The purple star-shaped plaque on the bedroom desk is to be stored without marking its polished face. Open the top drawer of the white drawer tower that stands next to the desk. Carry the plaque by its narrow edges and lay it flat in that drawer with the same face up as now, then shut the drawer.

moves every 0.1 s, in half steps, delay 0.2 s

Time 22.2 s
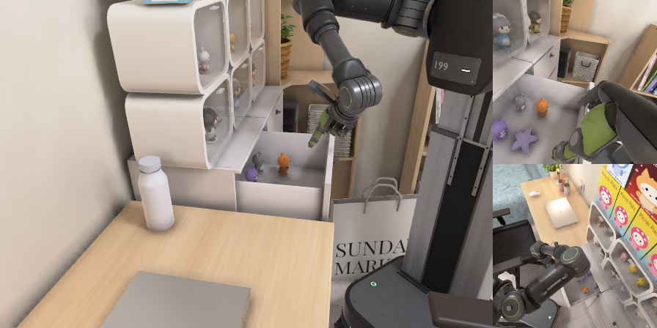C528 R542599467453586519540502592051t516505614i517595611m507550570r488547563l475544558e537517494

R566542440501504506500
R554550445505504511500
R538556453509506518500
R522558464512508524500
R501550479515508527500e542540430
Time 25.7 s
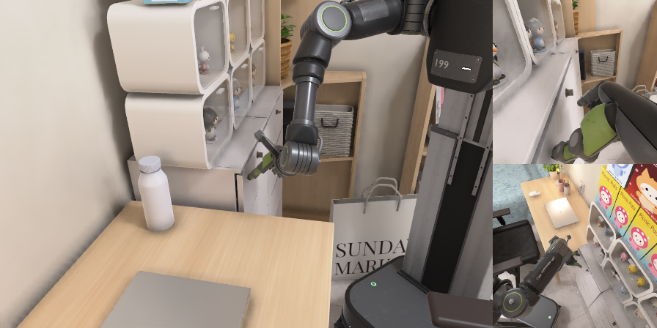C528 R502618462435567535547500588051t517505613i517595611m507550570r488547563l475544558e540533468

hold
R498498500
R496498501
Rt501499499
R494500501
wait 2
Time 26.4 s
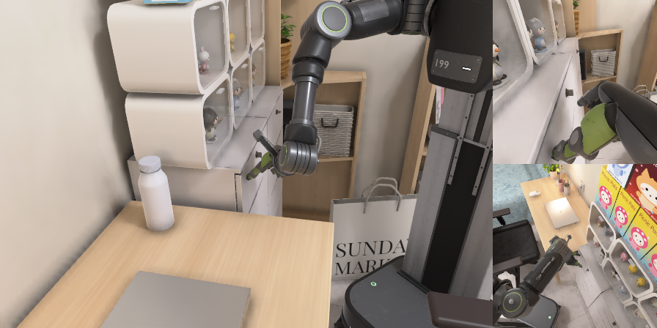C528 R501618463435567535547500588051t516505614i517595611m507550570r488547563l475544558e540533468

hold
R517498496t502496500i500502499
R541492492t503491500i501505498
R566480484500502500500t501492500
R576468481t499496500
R572458482t499500500
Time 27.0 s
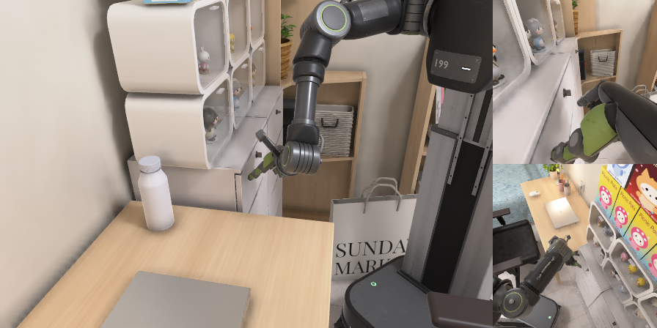C528 R504617462435567535547500588055t517501613i517595611m507550570r488547563l475544558e540532468

R563456487t499501500
R549456488
R537462491
R521476495
hold
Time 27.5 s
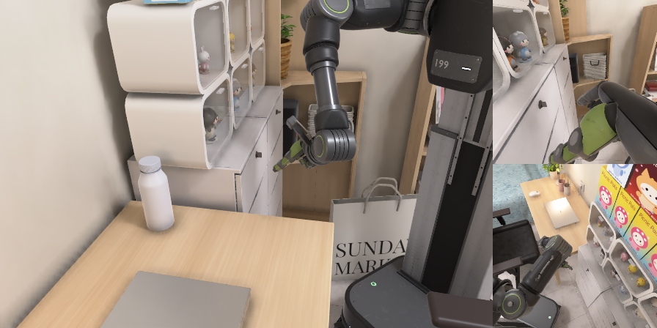C528 R520608458435567535547500588059t517498613i518596610m507550570r488547563l475544558e540524468

hold
hold
hold
hold
hold
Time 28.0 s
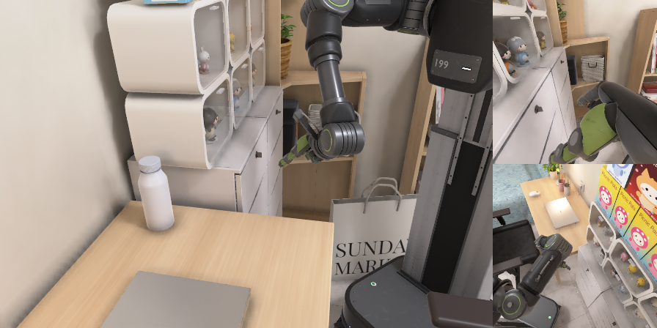C528 R522605458435567536548500588059t517498613i518596610m507550570r488547563l475544558e540522469

hold
hold
hold
hold
hold
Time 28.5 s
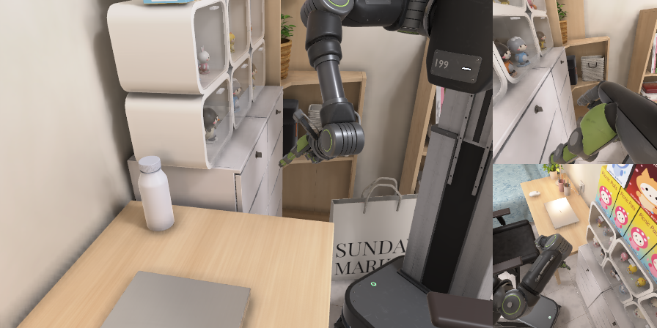C528 R522605458435567536548500588059t517498613i518596610m507550570r488547563l475544558e540522469

hold
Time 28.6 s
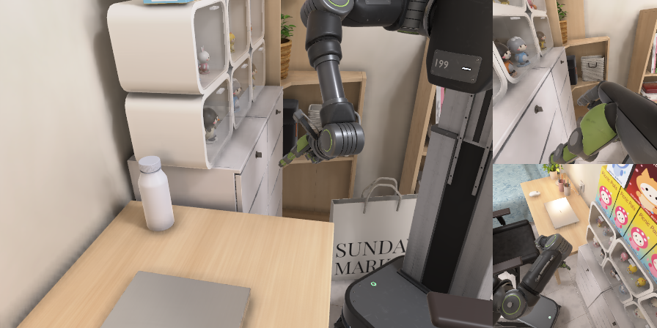C528 R522605458435567536548500588059t517498613i518596610m507550570r488547563l475544558e540522469

hold
hold
hold
hold
hold
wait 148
done
